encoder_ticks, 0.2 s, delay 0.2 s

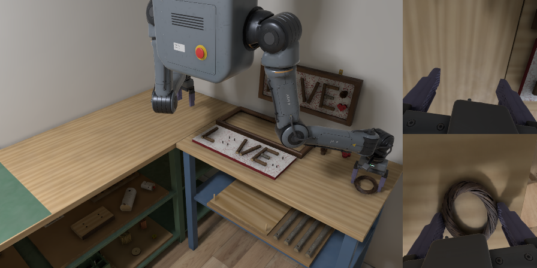R joints 4 7 45 76 -19 -83 -33, 350 -539 14, 0 0 -100, 13 -99 0, 88. L joints -16 -9 29 120 -1 -101 -38, 286 390 130, 0 0 -100, -14 -99 0, 94. Torso joints 645. Base. Camera -830 -703 869, 64 57 -52, 65 -76 -2
2093,2126,2555,2910,1832,1104,1669,88,1869,1941,2383,3411,2040,895,1614,94,645,0,0,2048

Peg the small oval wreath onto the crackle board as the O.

2093,2121,2559,2924,1829,1092,1669,80,1869,1941,2383,3411,2040,895,1614,94,645,0,0,2048
